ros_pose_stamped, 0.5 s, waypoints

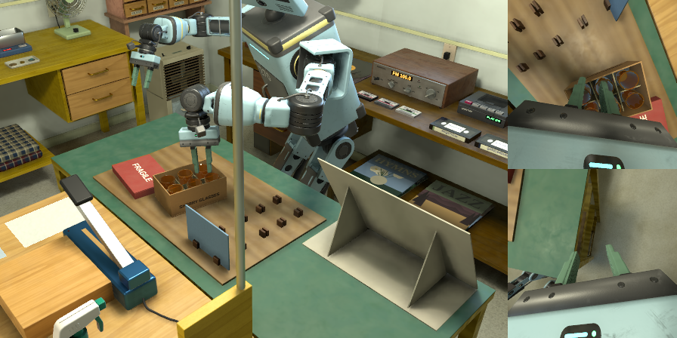R 532 -325 131, 38 33 -87, 66 -75 0, 50. L 504 396 144, 3 24 -97, 90 -42 -8, 26. Base. Camera 874 1667 966, -33 -78 -53, -92 39 0
right_pose: {position: {x: 0.5324, y: -0.3250, z: 0.1308}, orientation: {x: -0.904, y: -0.340, z: -0.242, w: 0.092}}
right_gripper: {position: 0.0496}
left_pose: {position: {x: 0.5044, y: 0.3956, z: 0.1438}, orientation: {x: -0.840, y: -0.529, z: -0.075, w: 0.095}}
left_gripper: {position: 0.0261}
base: {forward: 0.0000, left: 0.0000, turn_left: 0.000}

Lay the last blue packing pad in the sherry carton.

right_pose: {position: {x: 0.5325, y: -0.3247, z: 0.1312}, orientation: {x: -0.904, y: -0.340, z: -0.241, w: 0.092}}
left_pose: {position: {x: 0.5579, y: 0.5177, z: 0.1773}, orientation: {x: -0.656, y: -0.688, z: -0.182, w: 0.252}}
base: {forward: -0.0001, left: 0.0002, turn_left: 0.000}
